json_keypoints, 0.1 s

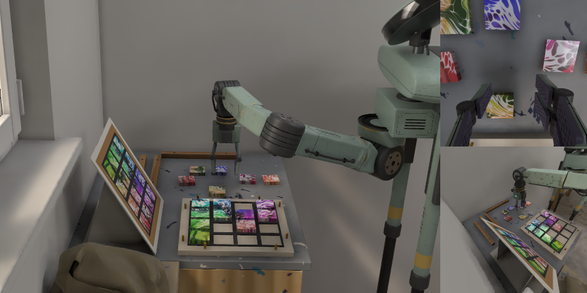R 648 -168 65, -1 0 -100, -100 -1 1, 58. Base. Camera 707 1609 847, -2 -93 -37, -100 1 3
{"arm": {"points": [648.4, -168.7, 185.1, 686.8, -167.9, 64.9, 608.6, -168.4, 65.3]}, "base": [0.0, 0.0, 0.000]}

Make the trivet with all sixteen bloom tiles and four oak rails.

{"arm": {"points": [658.5, -230.5, 181.4, 697.7, -230.5, 61.5, 619.6, -230.9, 61.3]}, "base": [0.0, 0.2, 0.000]}
